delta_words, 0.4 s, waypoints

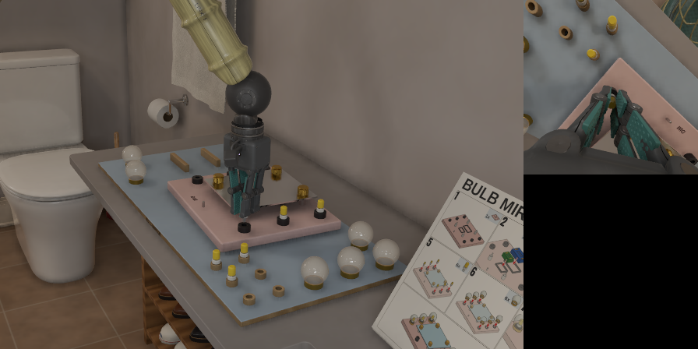R -11 558 1202, 0 100 0, -77 0 64, 12. Camera 652, 1 38 93, 100 -4 0

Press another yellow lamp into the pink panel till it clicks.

R down 2 close 11
